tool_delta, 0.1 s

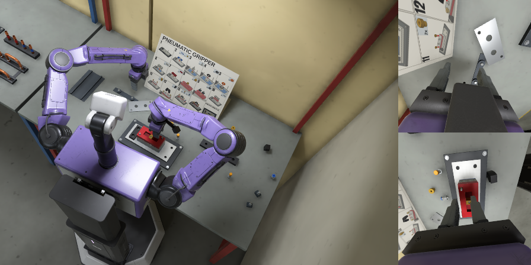R 5 1404 711, -1 100 1, -41 0 -91, 29. L -103 1463 1007, 0 100 0, -50 0 -87, 66. Base. Camera 1547, 12 88 45, 99 -13 0

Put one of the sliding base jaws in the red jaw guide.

R572479505500501480500 L500500500500500500500 B500500500
